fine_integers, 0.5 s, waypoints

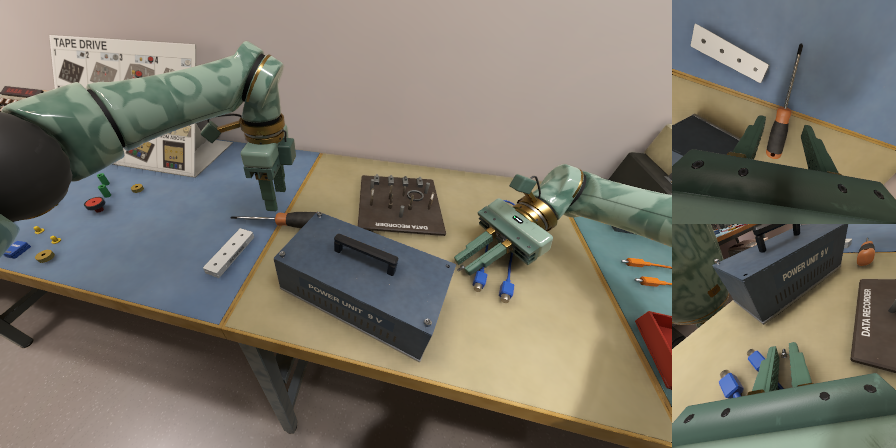R 530 -232 855, -36 79 -49, 91 41 1, 16. L 649 117 915, -1 0 -100, 99 -13 -1, 51. Base. Head 0 43. Camera 205 0 1253, 73 0 -68, 0 -100 0
53047,-23227,85467,-11687,-18198,-6900,1563,64900,11656,91458,-23593,-20737,123,5052,0,0,0,6,7515

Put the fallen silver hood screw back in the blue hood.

53083,-23236,85415,-11695,-18222,-6901,960,64877,11657,91525,-23596,-20740,116,5052,0,-4,2,0,7516
